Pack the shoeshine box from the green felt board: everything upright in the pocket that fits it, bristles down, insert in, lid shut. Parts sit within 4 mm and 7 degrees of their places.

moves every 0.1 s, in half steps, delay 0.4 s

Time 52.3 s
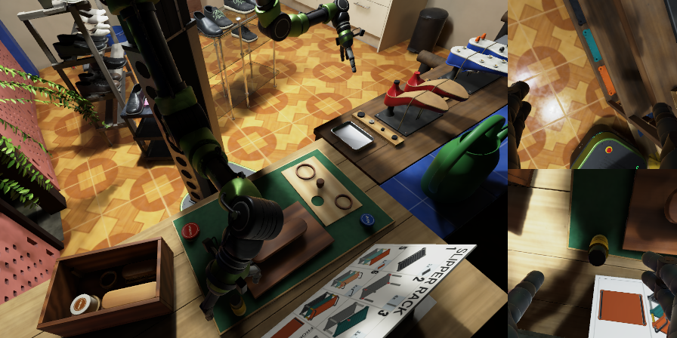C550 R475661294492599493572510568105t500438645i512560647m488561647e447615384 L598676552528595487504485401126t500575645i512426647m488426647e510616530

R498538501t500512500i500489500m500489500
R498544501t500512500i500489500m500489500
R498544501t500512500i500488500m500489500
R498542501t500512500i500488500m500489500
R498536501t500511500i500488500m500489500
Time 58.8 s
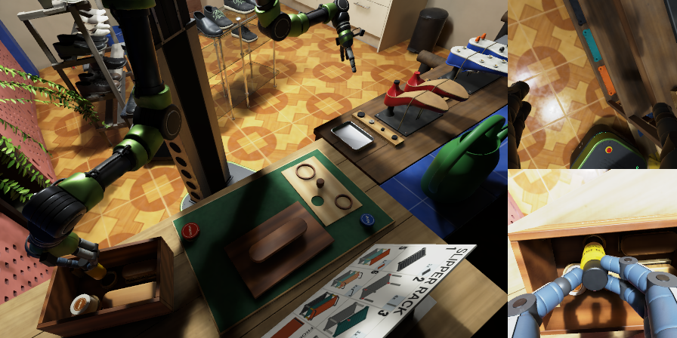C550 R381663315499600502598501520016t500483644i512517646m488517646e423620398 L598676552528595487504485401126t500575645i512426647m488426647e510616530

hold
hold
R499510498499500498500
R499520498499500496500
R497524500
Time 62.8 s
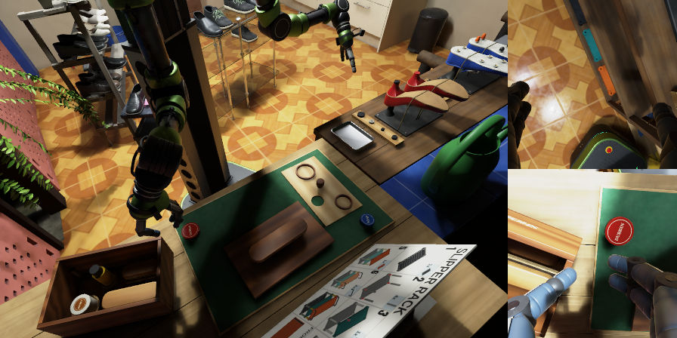C550 R431660338499600501576500565033t500474646i512525646m488525647e425621431 L598676552528595487504485401126t500575645i512426647m488426647e510616529

R614516556500458497500
R614516556502458496500
R615516557502460496500
R617516556500460497500
R617516556502460499500
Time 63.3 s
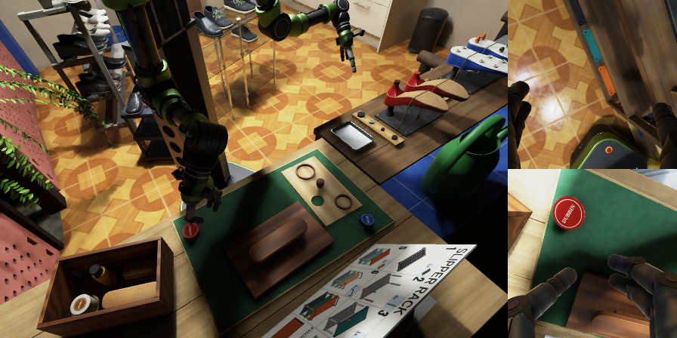C550 R456663350498600500552501585033t500474646i512525646m488525647e415619433 L598676552528595487504485401126t500575645i512426647m488426647e510616530

R614516556502460499500
R614516556500460497500
R614516556500462497500
R615516557502464496500
R617516556503464498500
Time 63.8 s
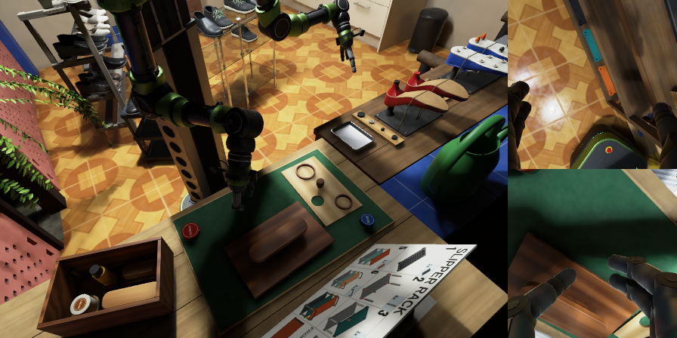C550 R482666361499600500524501597033t500474646i512525646m488525647e414621424 L598676552528595487504485401126t500575645i512426647m488426647e510616530

R617516556502466499500
R614514556502468499500
R614514556500470497500
R611512555500472497500
R603512551500476497500
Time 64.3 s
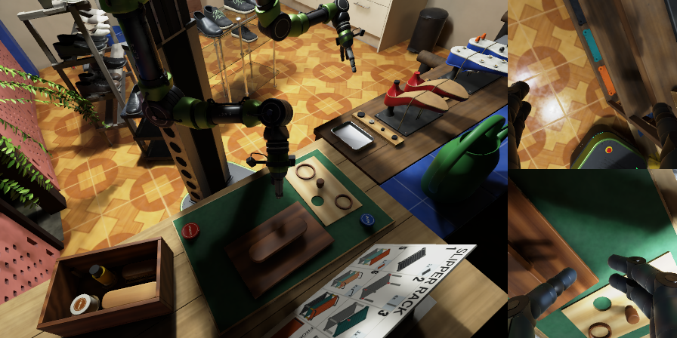C550 R507670373499600500496500600033t500474646i512525646m488525647e425622416 L598676552528595487504485401126t500575645i512426647m488426647e510616529

R589510545502480499500
R563508533502486499500
R534502517
hold
hold
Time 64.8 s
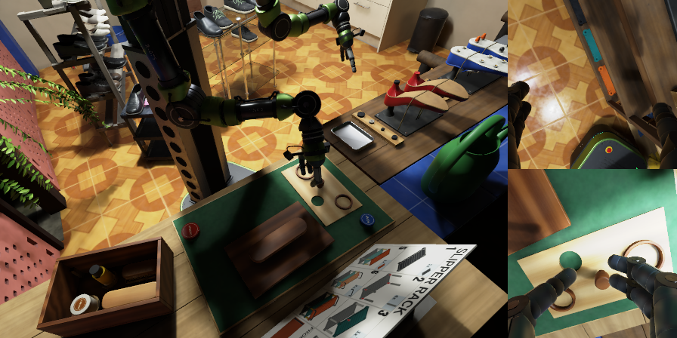C550 R532673384499600499474501597033t500474646i512525646m488525647e443621413 L598676552528595487504485401126t500575645i512426647m488426647e510616529

hold
hold
R497518500t500496500i500504500m500504500
R496536498500500497500t500495500i500505500m500505500
R496552498t500495500
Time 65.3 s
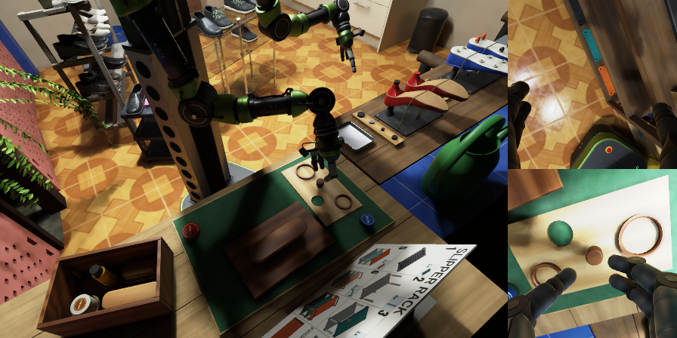C550 R541674388499600500468500595033t500474646i512525646m488525647e450620413 L598676552528595487504485401126t500575645i512426647m488426647e510616529

R496556498
R497552500
R497542500
R497526500
hold
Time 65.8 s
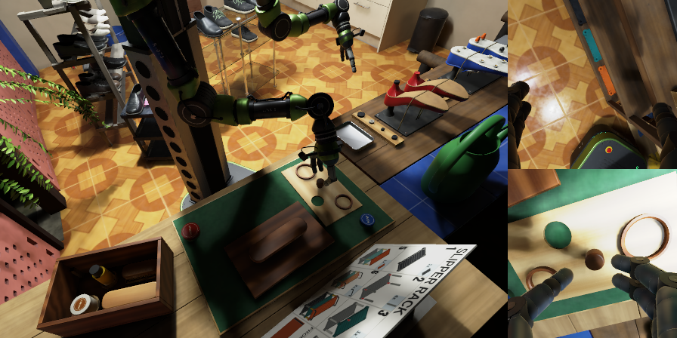C550 R541679388500600500468500595042t500470646i512529647m488529647e449620413 L598676552528595487504485401126t500575645i512426647m488426647e510616529

hold
hold
hold
hold
Rt500505500i500495500m500494500
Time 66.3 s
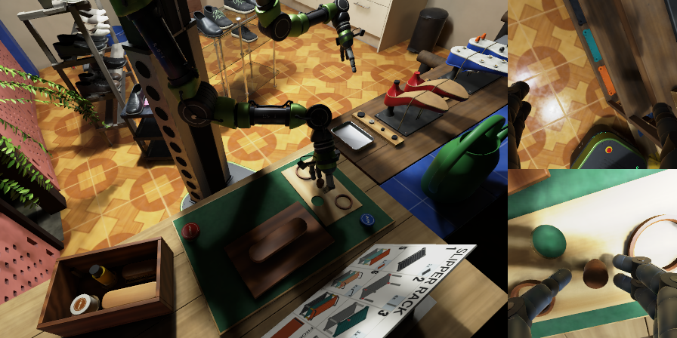C550 R541687388501600500468500595044t500469646i512530647m488530647e450620413 L598676552528595487504485401126t500575645i512426647m488426647e510616529

hold
Rt500505500i500495500
Rt500505500i500495500m500494500
Rt500505500i500495500m500494500
Rt500505500i500495500m500494500
Rt500505500i500495500m500494500
Rt500505500i500495500m500497500
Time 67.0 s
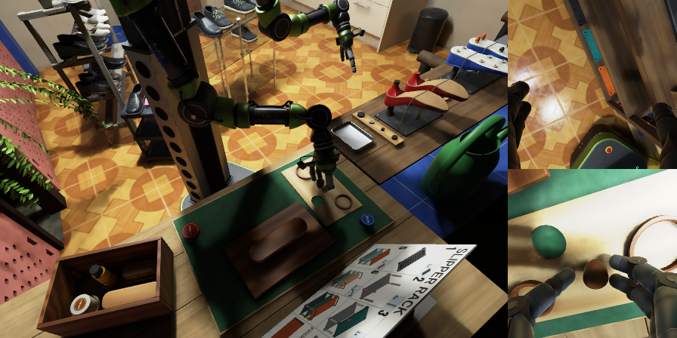C550 R541687388501600500468500595034t500473646i512525647m488525647e449620413 L598676552528595487504485401126t500575645i512426647m488426647e510616529

Rt500505500i500495500m500500499
Rt500506500i500495500
Rt500506498i500496499m500494498
Rt500516493i500488495m500486496
Rt500521489i500483493m500481494
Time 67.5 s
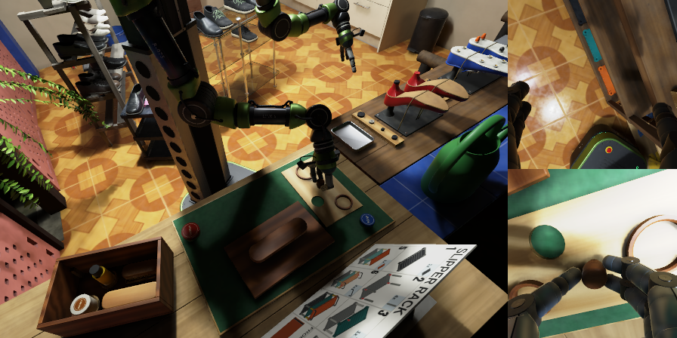C550 R541687388501600500468500595021t500480646i512519647m488518647e449620413 L598676552528595487504485401126t500575645i512426647m488426647e510616529

Ri500483493
R497486500t500521489i500482492m500482493
R497464500m500481493
R492436496500506500500t500522489
R483410490500512500500i500481492m500480492
R465398479500522500500t500523488i500480491m500479491
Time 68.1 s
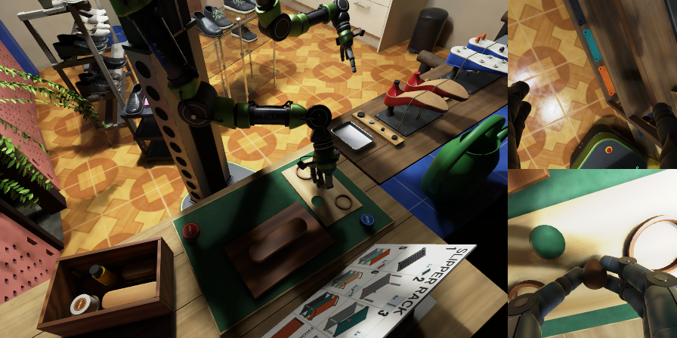C550 R541687388501600500468500595015t500484645i512516646m488516646e449620413 L598676552528595487504485401126t500575645i512426647m488426647e510616529

R441398466500528500500t500526487i500477490m500476490
R419412452501532502500t500527486i500476489m500475489
R400428444501534502500
R391446438501538502500
R384460435498540501500
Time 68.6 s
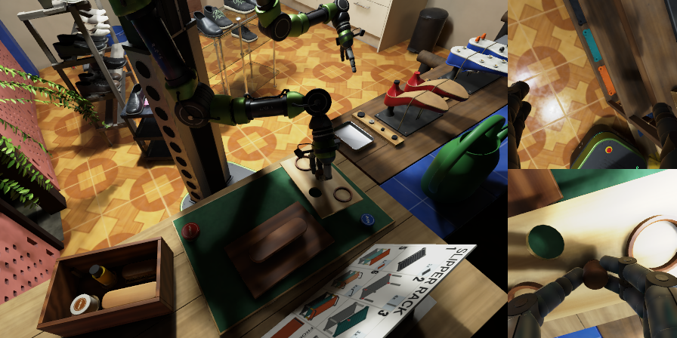C550 R537672386501600500476500597015t500485644i512516646m488517647e447620413 L598676552528595487504485401126t500575645i512426647m488426647e510616529

R382472432498542501500
R381480430498544501500
R381486430501544502500
R381488430501546502500
R379488432500546503500
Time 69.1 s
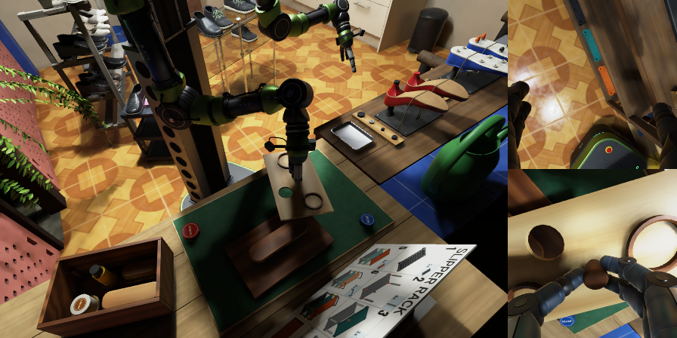C550 R516658374501600500503500600014t500485644i512516646m488516646e435622413 L598676552528595487504485401126t500575645i512426647m488426647e510616529

R379488432498548501500
R381490430498548501500
R382490432498548501500
R382490432498548501500
R382490432500548503500
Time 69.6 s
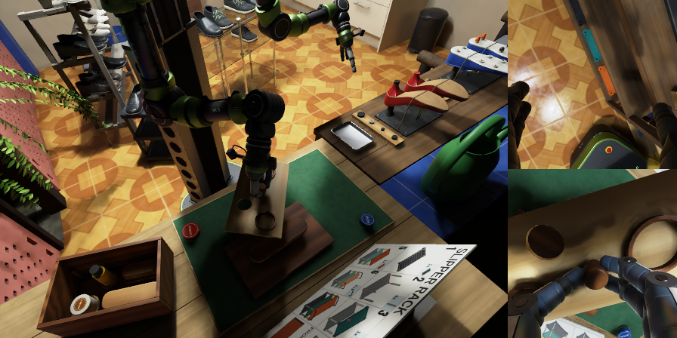C550 R490655360501600501536499593014t500485644i512516646m488516646e424622417 L598676552528595487504485401126t500575645i512426647m488426647e510616530

R382490432500548503500
R381488430498548501500
R381488430498548501500
R378490430498548501500
R378490430500546503500
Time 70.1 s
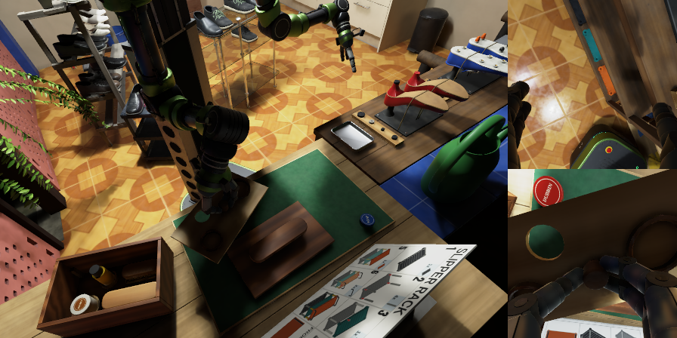C550 R465653346501600500567499575014t500485644i512516646m488516646e422622422 L598676552528595487504485401126t500575645i512426647m488426647e510616530

R378490430500544503500
R380488429500544503500
R378488430500542503500
R378488430498540501500
R378490430498538501500
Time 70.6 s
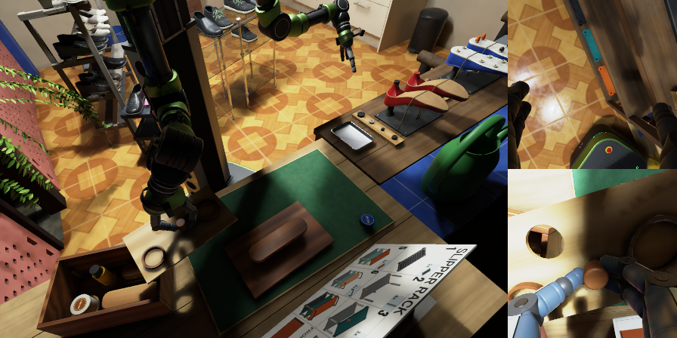C550 R439651332501600500588499547014t500485644i512516646m488516646e427622419 L598676552528595487504485401126t500575645i512426647m488426647e510616530

R379494432498534501500t500526487m500475488
R381502430500532503500
R394516438500528503500
R415532450500520503500
R443536469498512501500
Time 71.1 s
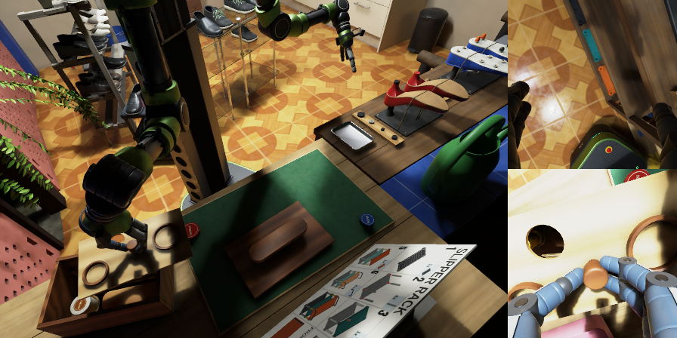C550 R413649318501600500598499519014t500485644i512516646m488516646e429621404 L598676552528595487504485401126t500575645i512426647m488426647e510616530

R469524485498506501500
R486510495
hold
hold
hold
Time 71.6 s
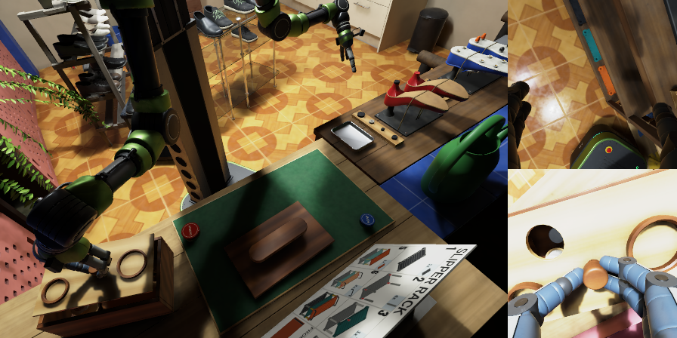C550 R394654307501600500600499502014t500485644i512516646m488516646e425619391 L598675552528595487504485401126t500575645i512426647m488426647e510616530

R498512501498500494500
R497524502495498489500
R495532504
R495532504498498494500
R497522502
hold
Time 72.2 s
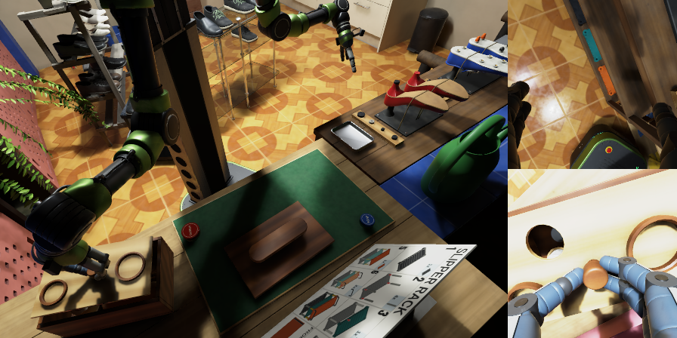C550 R393655307501600499600499502014t500485644i512516646m488516646e424619390 L598676552528595487504485401126t500575645i512426647m488426647e510616530

hold
hold
hold
Rt500525488m500474488
hold
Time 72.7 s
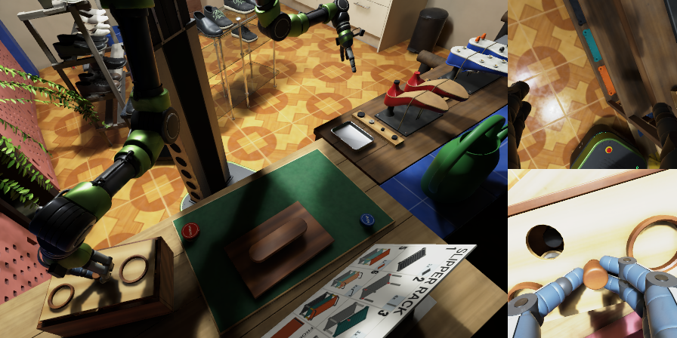C550 R393661307505600498600495503014t500485644i512516646m488516646e424619392 L598676552528595487504485401126t500575645i512426647m488426647e510616530

hold
R498498504
hold
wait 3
R499520498
R500540497500502500500
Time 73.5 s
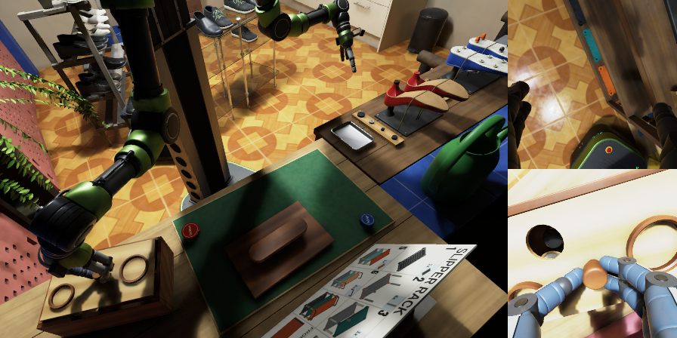C550 R393661307505600498600495503014t500484644i512516646m488516646e424619392 L598676552528595487504485401126t500575645i512426647m488426647e510616530

R500556497
R500560500
R498552501
R497540502
R498522501
R498510501
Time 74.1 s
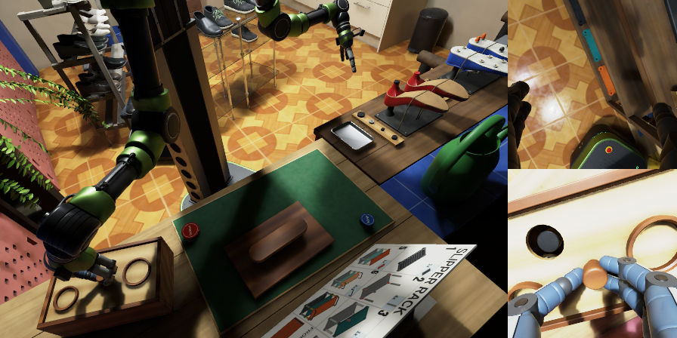C550 R393666307505600498600495502014t500484644i512516646m488516646e424619393 L598676552528595487504485401126t500575645i512426647m488426647e510616530

hold
hold
hold
Ri500476488m500474487
R498500501t500513495i500487495m500486494
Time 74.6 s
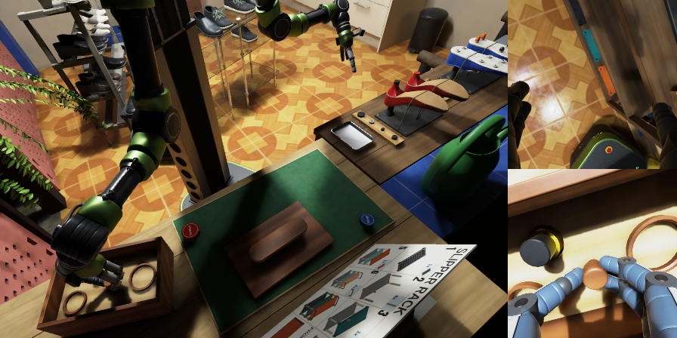C550 R393674307505600498600495502014t500484644i512516646m488516646e424619393 L598676552528595487504485401126t500575645i512426647m488426647e510616530

Rt500501500i500499500m500499500
Rt500499500i500501500m500501500
Rt500498500i500503500m500503500
Rt500497500i500504500m500503500
Rt500495500i500505500m500505500
Rt500494500i500505500m500505500
R498500501t500496500i500503500m500503500
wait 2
R498488501
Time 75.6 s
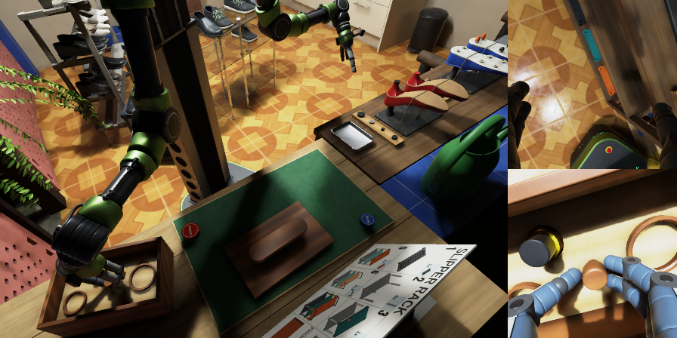C550 R393675307505600498600495502025t500479645i512521647m488521647e424619393 L598676552528595487504485401126t500575645i512426647m488426647e510616530

R498466501
R505438504497496500500
R519414506494490502500
R545414514491484504500
R578432526486478505500
R606458535482470506500
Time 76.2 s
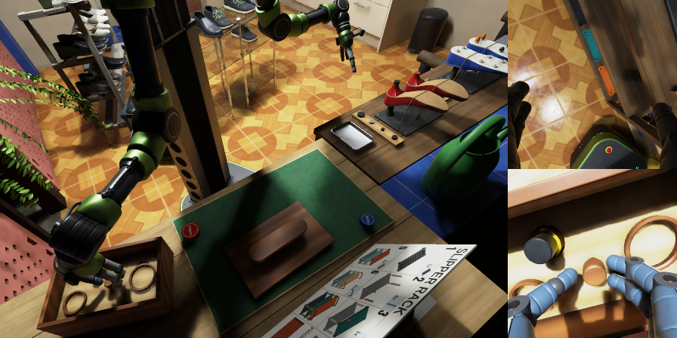C550 R393671307505600497600495502030t500476645i512523647m488523647e424619393 L598676552528595487504485401126t500575645i512426647m488426647e510616530

R622480540479466505500
R628496541478464504500
R627506539480462502500
R627512539478460501500
R626516538480458500500
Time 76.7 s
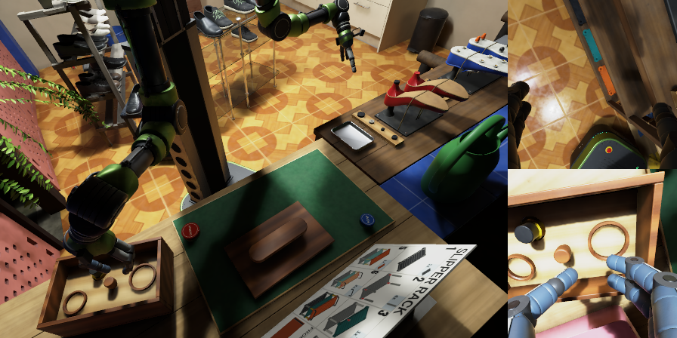C550 R408657311502599488598500518030t500476645i512523647m488523647e427621402 L598676552528595487504485401126t500575645i512426647m488426647e510616530

R626518538482456498500
R624518539483456500500
R623518537484454499500
R623518537487454499500
R622518536489454498500
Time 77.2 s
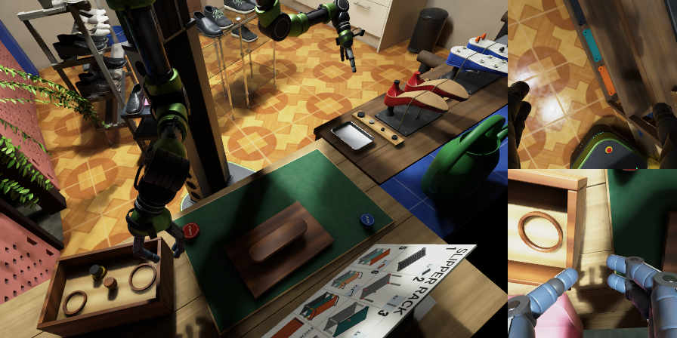C550 R436658318505596474589508545030t500476645i512523647m488523647e427622421 L598676552528595487504485401126t500575645i512426647m488426647e510616529

R622518536490454500500
R622518536493452500500
R625516536494452502500
R623516534497452502500
R623516534498452504500
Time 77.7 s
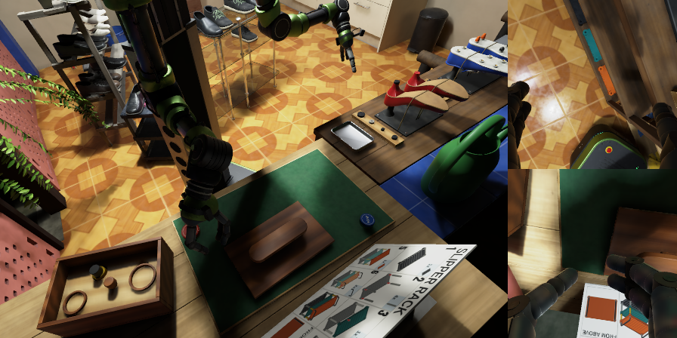C550 R464662326513593467569515571030t500476645i512523647m488523647e421621427 L598676552528595487504485401126t500575645i512426647m488426647e510616529

R623516534499452506500
R623516534500452510500
R625516533501454512500
R626516535504454512500
R628516534505456514500
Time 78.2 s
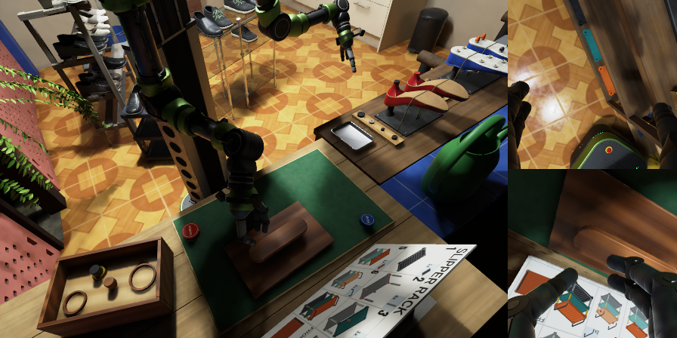C550 R491665333522593470540520589030t500476645i512523647m488523647e420621422 L598676552528595487504485401126t500575645i512426647m488426647e510616530

R628514534505456514500
R629514535504456516500
R627514537506458518500
R627514537506460518500
R629514535507462517500
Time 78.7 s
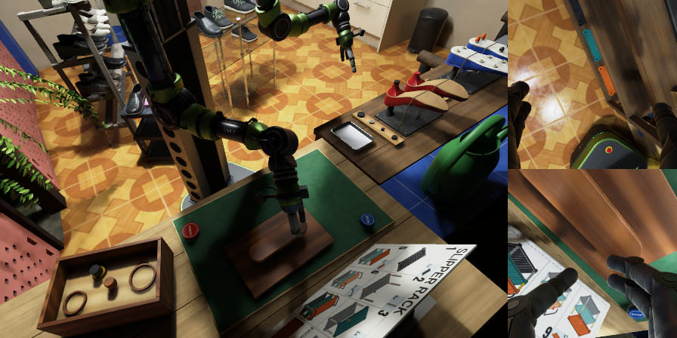C550 R519669340521595479506521598030t500476645i512523647m488523647e432622413 L598676552528595487504485401126t500575645i512426647m488426647e510616530

R628514534507464517500
R626512535507466517500
R615510533506470515500
R601508528505476514500
R572506522503484508500
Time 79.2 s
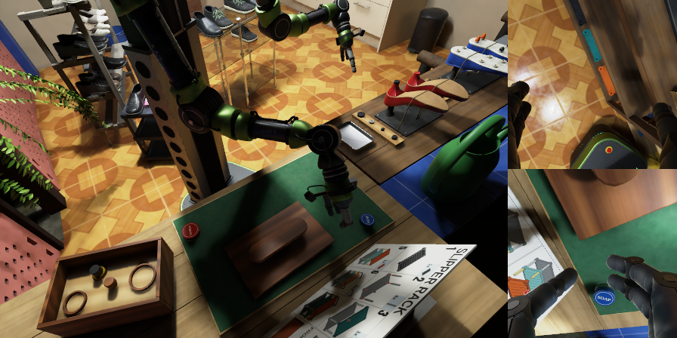C550 R548673347512599488473515595030t500476645i512523647m488523647e454618404 L598676552528595487504485401126t500575645i512426647m488426647e510616529

R538502512502490503500
hold
hold
hold
hold
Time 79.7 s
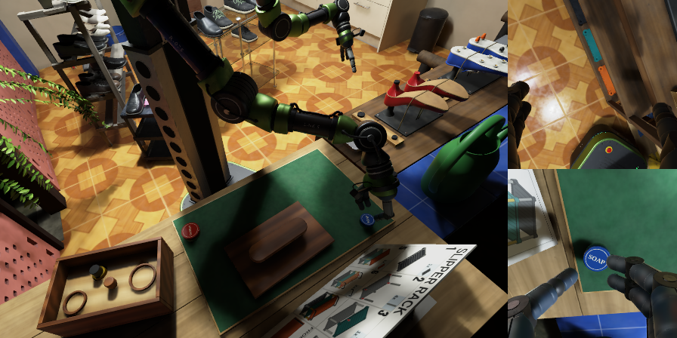C550 R570675353503600494455507589030t500476645i512523647m488523647e478606399 L598676552528595487504485401126t500575645i512426647m488426647e510616529

hold
hold
R499498498
R498498497
hold
hold
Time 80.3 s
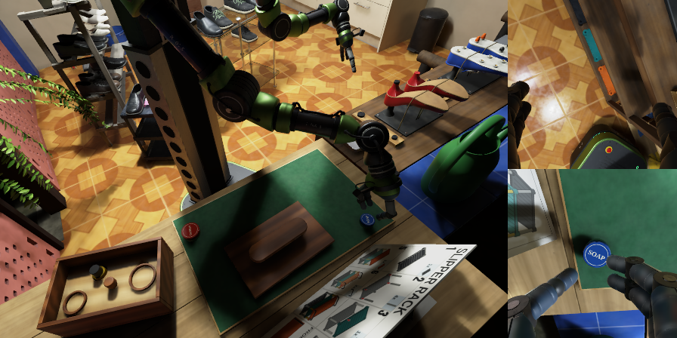C550 R571675353503600494453507588030t500476645i512523647m488523647e480605398 L598676552528595487504485401126t500575645i512426647m488426647e510616529

hold
R498516501500502500500t500495501i500504500m500505500
R497536502t500487501i500513500m500513500
R497552502t500486500i500514500m500514500
R497556502
R497552500
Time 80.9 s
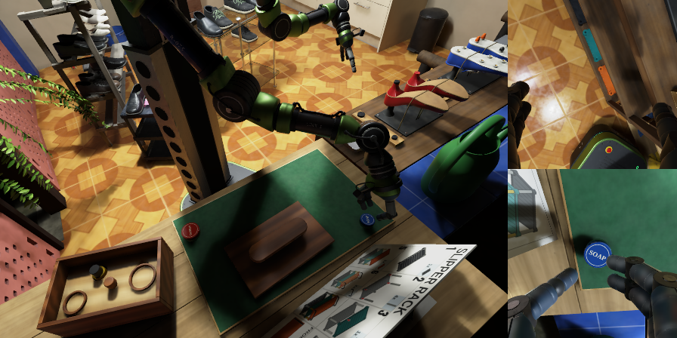C550 R571675353503600494453507588030t500476645i512523647m488523647e480605398 L598676552528595487504485401126t500575645i512426647m488426647e510616529

R497542500
R497526500
hold
hold
hold
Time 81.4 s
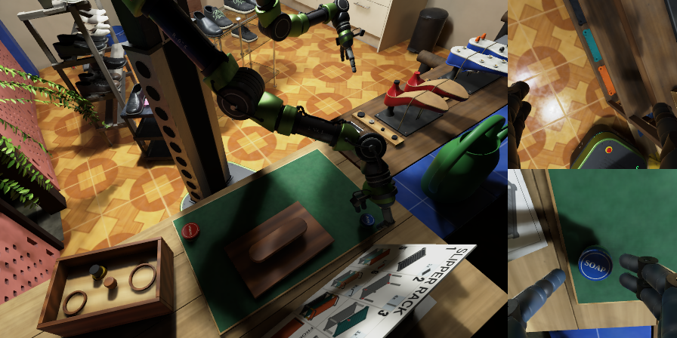C550 R571686353503600494454507589058t500462645i512537647m488537647e483602397 L598676552528595487504485401126t500575645i512426647m488426647e510616529

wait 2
Rt500505500i500495500m500495500
hold
Rt500505500i500495500m500495500
Rt500505500i500495500m500495500
Rt500505500i500495500m500495500
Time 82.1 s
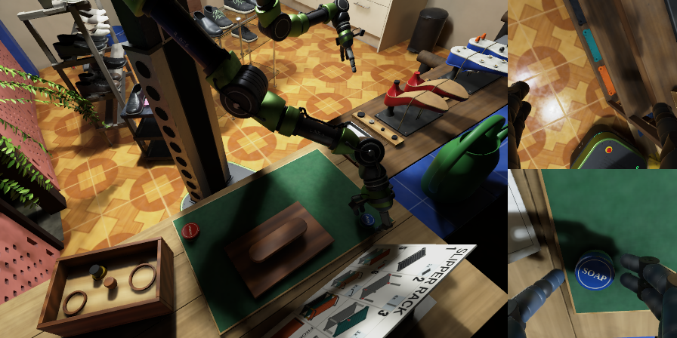C550 R571689353503600494454507589059t500461645i512537647m488537647e485601397 L598676552528595487504485401126t500575645i512426647m488426647e510616529

Rt500505500i500495500m500495500
Rt500505500i500495500m500495500
Rt500505500i500495500m500494500
Rt500505500i500495500m500494500
Rt500499500i500499500m500498500
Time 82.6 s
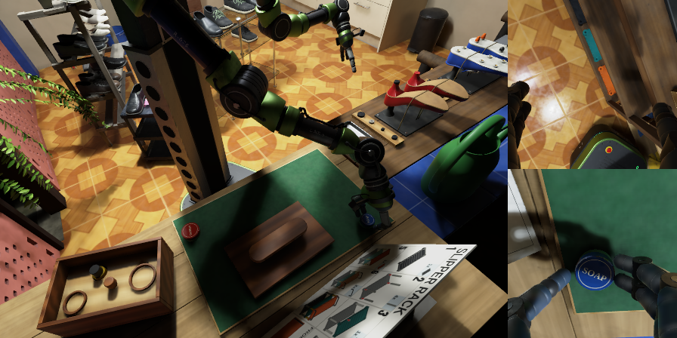C550 R571689353503600494454507589044t500469645i512530647m488530647e485601397 L598676552528595487504485401126t500575645i512426647m488426647e510616529

Rt500505499i500496499m500496499
Rt500511496i500491497m500492497
Rt500517494i500488496m500489496
Rt500515495
R497486500i500488497m500488497
R497466500
